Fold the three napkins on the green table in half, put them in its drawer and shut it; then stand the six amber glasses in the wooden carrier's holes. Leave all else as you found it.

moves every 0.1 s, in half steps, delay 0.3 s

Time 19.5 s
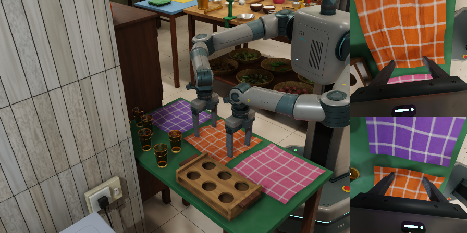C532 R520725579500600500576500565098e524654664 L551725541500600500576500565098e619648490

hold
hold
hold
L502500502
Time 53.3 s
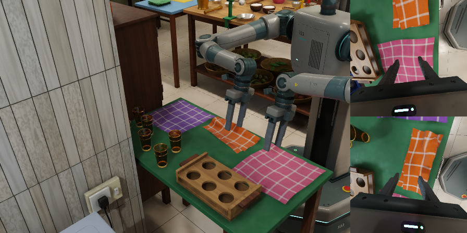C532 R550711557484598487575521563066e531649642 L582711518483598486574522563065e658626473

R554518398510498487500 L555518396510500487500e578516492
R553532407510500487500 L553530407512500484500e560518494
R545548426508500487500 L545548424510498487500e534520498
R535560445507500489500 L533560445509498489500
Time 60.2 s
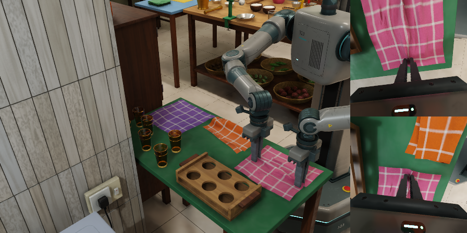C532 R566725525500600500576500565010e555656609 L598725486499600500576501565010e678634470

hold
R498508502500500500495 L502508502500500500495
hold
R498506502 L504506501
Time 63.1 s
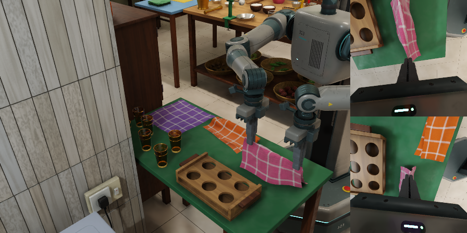C532 R558698518500600500576500565002e559637603 L590698480500600500576500565002e674624471

R523546523489500511500 L523544523489500511500
R528548527489500511500 L528546527490500513500
R534546530489500511500 L532544528490500513500
R534544532489500511500 L534542528490500513500
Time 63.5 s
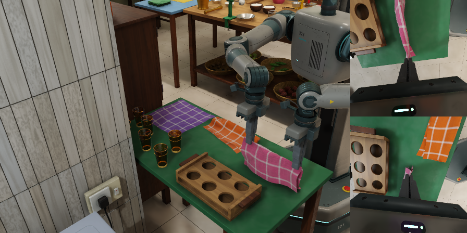C532 R558701518494600495576508565002e554640607 L591701480495600496576506565002e679626470

R536542532489500511500 L536542530490500513500
R534542532489500511500 L536542532489500511500
R534542532489500511500 L534542532489500511500
R534540532489500511500 L534542532489500511500
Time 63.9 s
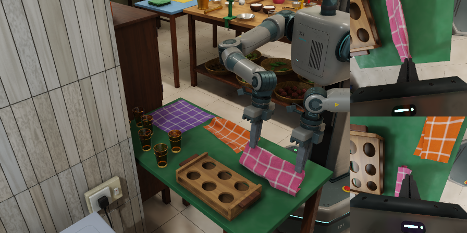C532 R563708522487599489575517564002e549645613 L596708484488599490575516564002e686630470

R535540534489500511500 L534540532490500513500
R537538534489500511500 L537538534490500513500
R539536535491500511500 L539534533489500511500
R539532535491500511500 L541532535491500511500
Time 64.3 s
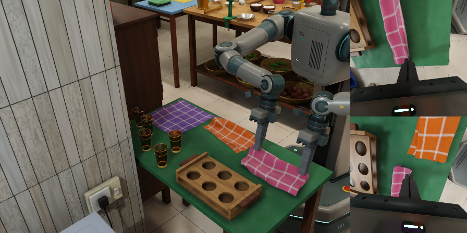C532 R569716528480597483574526562002e547649617 L601716489481597483574525563002e692634470

R537528534493500511500 L537526534491500509500
R534524530493500509500 L534522532493500507500
R527518525495500507500 L525514525495500507500
R520512518 L521510520497500504500e512502500
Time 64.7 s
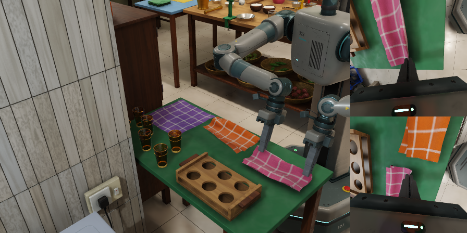C532 R574721532475594478572533561002e546653618 L607721494475595479572532562002e698638471

R512506513e502514502
L507502507
hold
hold
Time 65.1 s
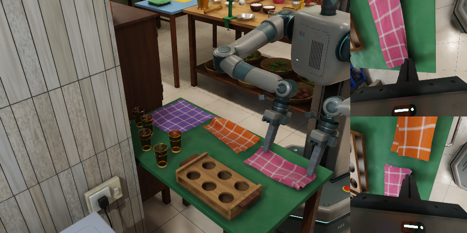C532 R578724536472593476571537560002e546655619 L611724497472593476571537561002e700639472

hold
R500496502498500500511 L502498502498500500511
L502496502
R502498504500500500500
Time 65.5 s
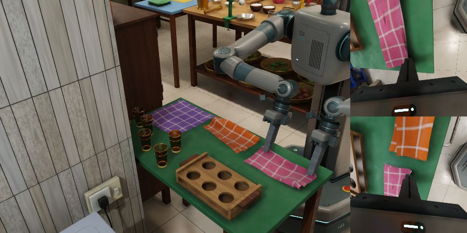C532 R579724536472593476571537560002e546656619 L611724498472593476571537561002e700639472

hold
R502498504500500500513 L502498502500500500513
R502496504 L500496502
R505496505 L505496505
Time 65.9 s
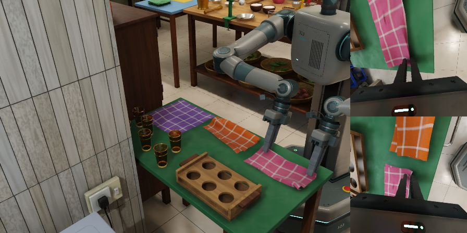C532 R579724536471593475571538560013e546655619 L611724497472593476571537560013e700639472

R505490505 L505488505
R504478503 L505478505
R502462504 L503462506
R502450504 L503450506
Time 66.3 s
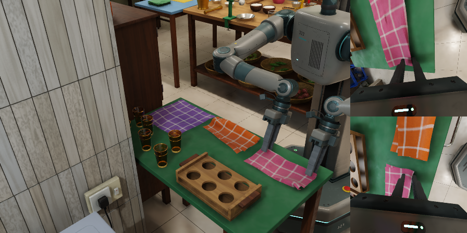C532 R579723536471593475570538560026e546655619 L611723497472593476570537560026e700639472

R503440506 L505440505
R503446506 L504446503
R502462504 L502462504
R502480504
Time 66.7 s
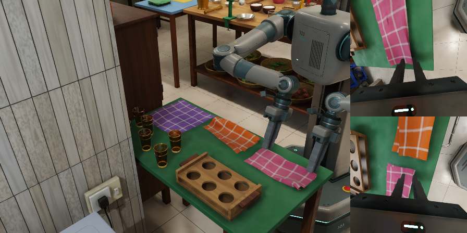C532 R579718536472593475571538560026e545651619 L612718498472593476571537560026e702637472

hold
hold
hold
R488494514502500498503 L488494514502500498503
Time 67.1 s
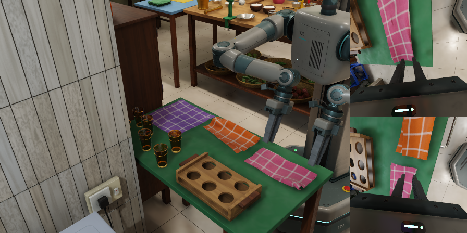C532 R579712536472593475571538560026e545648619 L612712498472593476571537560026e703636472

R473490528505500495508 L471490528503500496508
R449486547507500493500 L447486547507500491500
R433484563511500489506 L431482563509500489506e371464486
R419482575512500486500 L417480577512500486500e346458493
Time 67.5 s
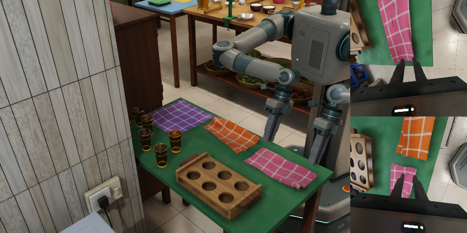C532 R578712538472593476571536560034e544648620 L611712499472593477571536561034e700636472

R412482584512500486504 L408482586512500486504e337458501
R407486590511500489500 L403486591511500489500e332462511
R403492593509500491504 L401492593509500491504
R401496593507500493500 L401496595507500493500
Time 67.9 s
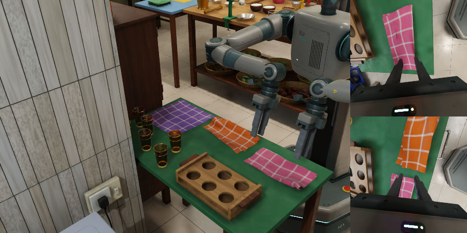C532 R566710548479596482573528562044e536646632 L599710510479596482573528562044e678630470

R403498595505500493504 L401498597505500495504
R403498595505500495500 L401498597505500495500
R403498595505500495504 L403498597505502495504e358490554
R403498597505500495500 L404498599
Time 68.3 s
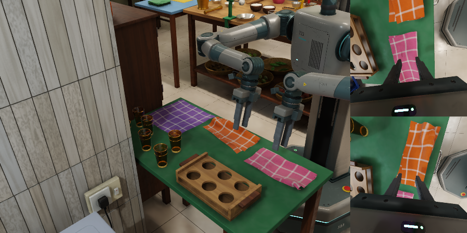C532 R549709564484598486574522564052e528646649 L581709526484598486574521564052e652626474

R403498597505500495504 L404498599503500496503
R403498597503500496500 L404500599504500498500
R403498597503500496504 L404500599505500495504
R403498597503500496500 L404500599e387506581
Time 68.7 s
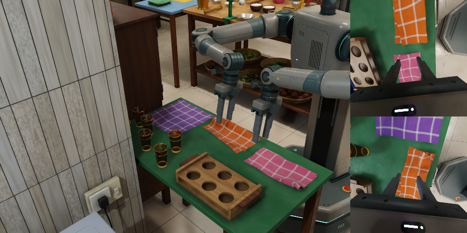C532 R536709577486598488575518564060e523645667 L567709539487598488575518564059e630624484

R403498597505502495504 L404498599505500495504e392506586
R403500597505502495500 L405500597e398506589
R403500597505500495504 L403498597506500497504e405510593
R403500597505500495500 L403498597506500497500
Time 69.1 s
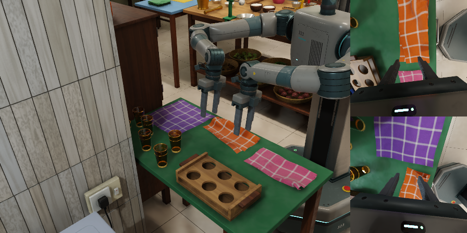C532 R518709594489599491575514564068e521645684 L550709556490599491575513564067e611625496

R403498595505500495505 L403498595506500497505
R403498593505500495500 L403500595505500495500
R401500593505500495505 L403502593505500495506
R401500591505500495500 L401502591505500495500e428522616
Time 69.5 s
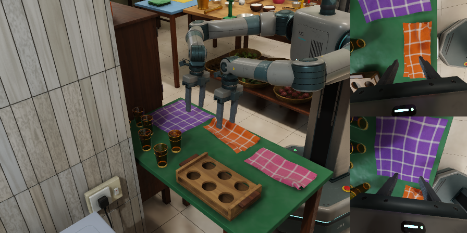C532 R505709607492599493576511565077e522644696 L537709570492599493576510565076e597626511

R400504589505500495500 L400504587505500495500
R403518581507500495500 L403520579505500495500
R412536570507500493500 L412538568505500495500
R430558551 L430558549506500497500
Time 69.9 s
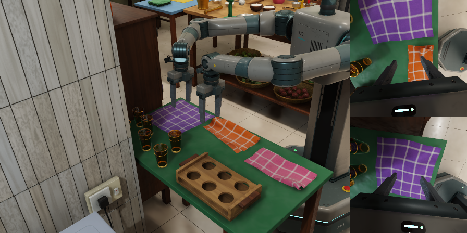C532 R487710624496600496576506565082e523644704 L519710586497600496576505565082e585629529

R448570535506500497503 L448570533506500497503
R469566522504500499500 L466566518
R481552512 L479552509
R491530507502500500500 L488532503
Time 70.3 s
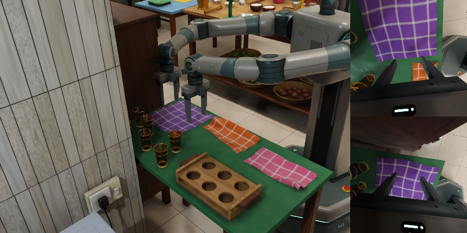C532 R476717632499600499576501565085e523647704 L508718594500600499576501565082e578638546

hold
hold
L502500500
R502498500
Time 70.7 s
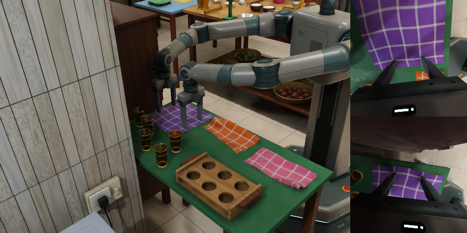C532 R473724633500600500576500565085e523650702 L505725595500600500576500565085e577643550

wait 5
R504496498 L505498495
hold
R505496495
R504496498
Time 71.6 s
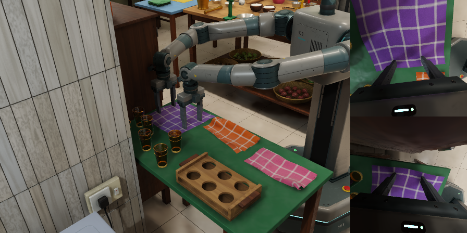C532 R473725633500600500576500565085e523650702 L505725595500600500576500565085e577643550

hold
hold
R502500500
R502502500 L504502499
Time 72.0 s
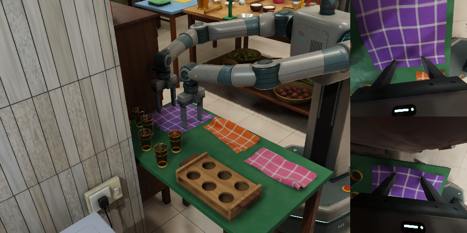C532 R474724633500600500576500565085e523650702 L505725595500600500576500565085e577643549

R504506499 L504506499
R504508499 L504508499
R504508499 L502508500
L502508500500500500497
R502504500
hold
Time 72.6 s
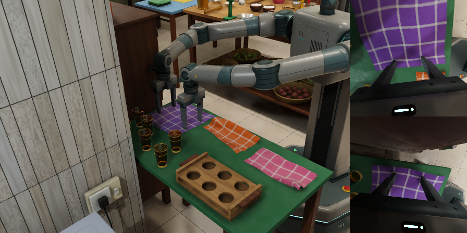C532 R474725633500600500576500565085e523651702 L505725595500600500576500565085e577644549

hold
R502504500500502500497
hold
hold
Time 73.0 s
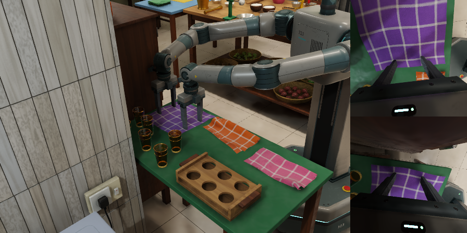C532 R474725633500600500576500565085e523651702 L505725595500600500576500565082e577644550

hold
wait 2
R502506500500500500492 L502506500500500500491
hold
R502508500 L502508500
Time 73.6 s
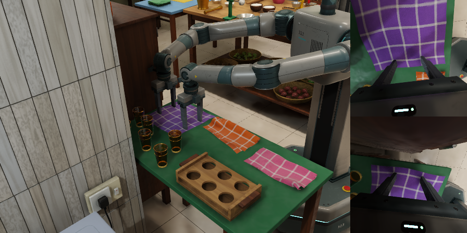C532 R474725633500600500576500565077e523651702 L505725595500600500576500565082e577644550

hold
R502508500500500500494 L502508500500500500495
hold
R502508500500500500493 L502508498500500500492
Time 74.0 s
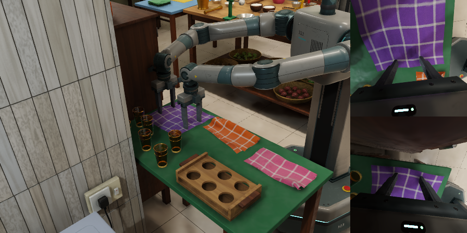C532 R474725633500600500576500565069e523651702 L505725595500600500576500565070e577644550

hold
R502508500500500500493 L502508500500500500494
hold
R502508500500500500494 L504508499500500500493
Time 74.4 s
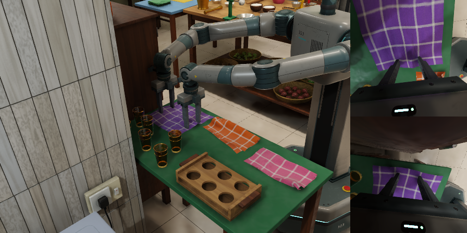C532 R474725633500600500576500565063e523651702 L505725595500600500576500565063e577644550

hold
R502506500500500500493 L502508500502502500493
hold
R502508500500500500493 L502508498500500500493
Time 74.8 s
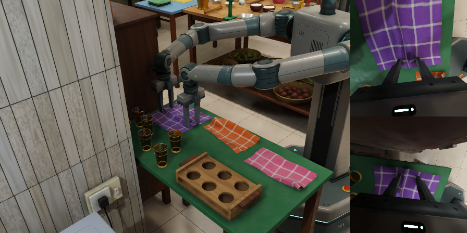C532 R474725633500600500576500565045e523651702 L505725595500600500576500565045e577644550

hold
R502508500500500500494 L504508499500500500494
hold
R502508500500500500493 L504508499500500500493
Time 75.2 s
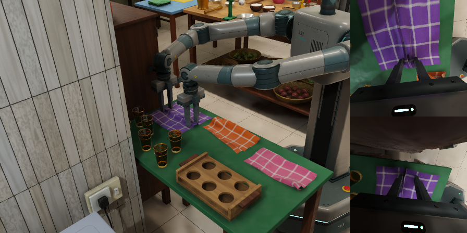C532 R474725633500600500576500565039e523651702 L505725595500600500576500565039e577644550

hold
R502508502500500500493 L502508500500500500494
hold
R502508500500500500493 L502508498500500500493
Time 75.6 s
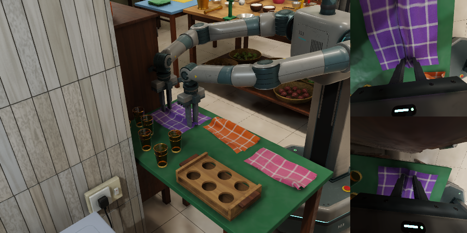C532 R474725633500600500576500565028e523651702 L505725595500600500576500565027e577644550

hold
R500508500500500500494 L502508500500500500494
hold
R502508500500500500497 L502508500500500500497
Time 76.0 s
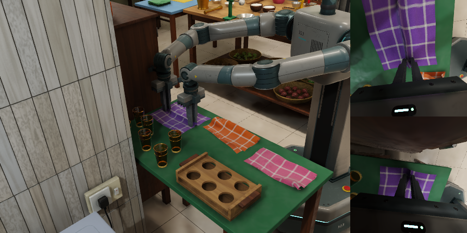C532 R474725633500600500576500565009e523651702 L505725595500600500576500565010e577644550

hold
R502508502 L504508499500500500495
hold
hold
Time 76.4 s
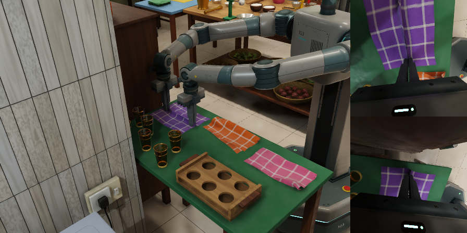C532 R474725633500600500576500565003e523651701 L505725595500600500576500565002e577644550

hold
hold
R502506502
hold
R502508502
hold
hold
hold
hold
hold
hold
hold
hold
hold
hold
hold
hold
R502506502
hold
R502508502
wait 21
R502506502
hold
R502508502
hold
hold
hold
hold
hold
hold
hold
hold
hold
R502498502 L504500499
R502488500 L504490499
R500472500 L502474498502500500500
R500456498 L502456498
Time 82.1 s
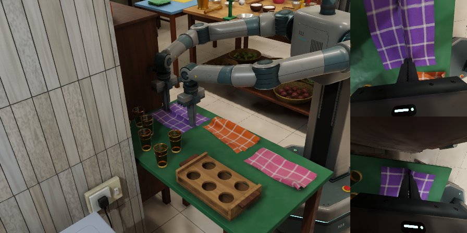C532 R474725633500600500576500565003e523651702 L505725595500600500576500565002e577644550

R500440498498500500500 L501442496
R499436496 L501436494
R498436496 L499436494
R495434495 L497434492
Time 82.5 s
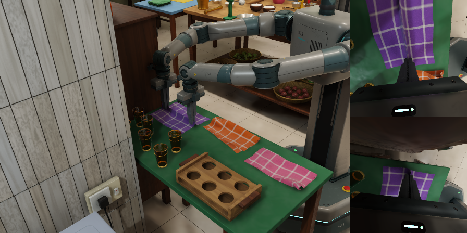C532 R473720633500600500576500565003e523648702 L505720595500600500576500565002e577641549

R495434493 L495436493e501464508
R495434493 L495434491
R493434491 L493434489
R491434491 L493436491
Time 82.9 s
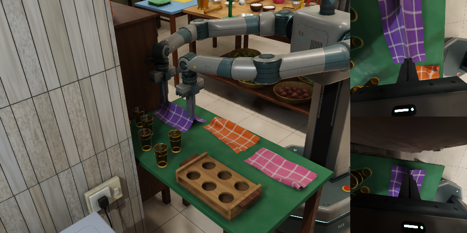C532 R472711632500600499576500565003e523644701 L504711594500600501576499565002e577636548

R491436489 L493436489
R491442491500500502500 L495444491498500502500
R497472494497500506500 L499472494495500507500
R504506501491500511500 L506506501491500511500
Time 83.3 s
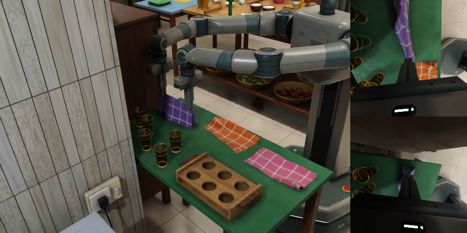C532 R471701631500600499576500565003e522639699 L502701592500600501576499565002e577630550

R511536509490500513500 L511536507490500513500
R516550512488500514500 L515550510488500514500e502516488
R520552514486500516500 L520554514486500516500e503510490
R524552517484500518500 L526552517486500516500
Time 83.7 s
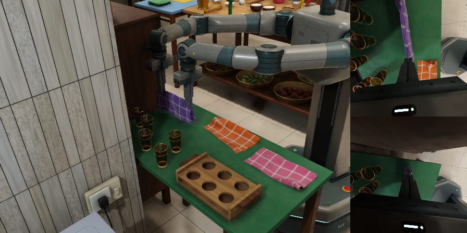C532 R471700631495600496576507565003e523639702 L503700592495600496576507565002e577628548

R527546521484500518500 L531546520484502518500
R531544524484500518500 L533542524484500518500
R534538526484500518500 L534540526484500518500
R536538528482500518500 L536538526484500518500
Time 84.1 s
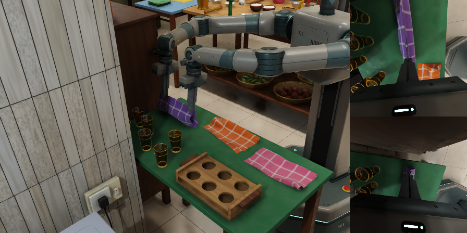C532 R473708633487598489575517564003e525644714 L505708595487599489575517564002e578629546

R536532530482500520500 L536534528484500520500
R538530529482500520500 L538530529482500520500
R540528531482500520500 L540526531482500520500
R540526531482500520500 L540524531482500520500
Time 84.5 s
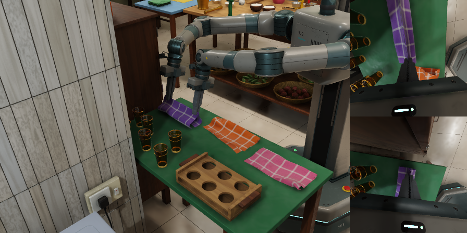C532 R479715638475595479572533561003e531649728 L511715599475595480572532561002e578630547

R538526531482500520500 L540526531482500520500
R538528529482500520500 L538528529482500518500e488508548
R534528526484500518500 L536528526484500518500e488506550
R531526522486498516500 L529526521486500516500e490510546
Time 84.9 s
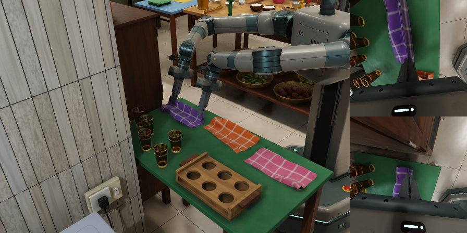C532 R484719642466590471568544558003e538652740 L516718604466590472568544558002e576630551

R524520517489498511500 L524522515489500511500
R518514512493498509500 L518516512493500509500
R511508507
R506504503498500502500
